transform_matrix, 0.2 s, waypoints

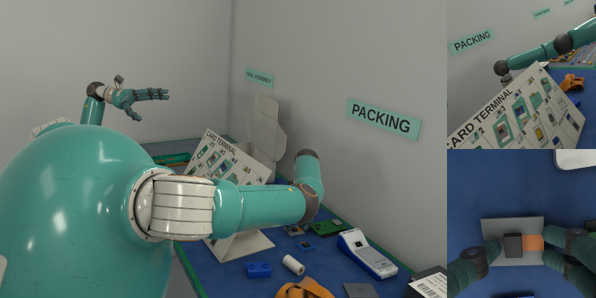R 620 -145 21, -3 1 -100, 88 -47 -3, 35, tips 0 -26 146, 12 25 146, -12 25 146. L 368 290 382, 29 -95 -7, -91 -25 -34, 126, tips 0 75 145, 12 -74 147, -12 -74 147. Base. Camera -283 -637 659, 69 63 -35, 69 -72 4
right matrix: 0.472 0.881 -0.032 0.620 0.882 -0.472 0.008 -0.145 -0.008 -0.032 -0.999 0.021; gripper: 0.035; thumb: 0.000 -0.026 0.146; index: 0.012 0.025 0.146; middle: -0.012 0.025 0.146
left matrix: -0.308 -0.905 0.292 0.368 -0.160 -0.254 -0.954 0.290 0.938 -0.341 -0.066 0.382; gripper: 0.126; thumb: 0.000 0.075 0.145; index: 0.012 -0.074 0.147; middle: -0.012 -0.074 0.147
base: 0.000 0.000 0.000

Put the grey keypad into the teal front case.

right matrix: 0.472 0.881 -0.031 0.621 0.882 -0.472 0.008 -0.145 -0.008 -0.031 -0.999 0.020; gripper: 0.013; thumb: 0.000 -0.019 0.146; index: 0.012 0.017 0.146; middle: -0.012 0.020 0.146
left matrix: -0.304 -0.906 0.295 0.368 -0.163 -0.256 -0.953 0.290 0.939 -0.338 -0.070 0.381
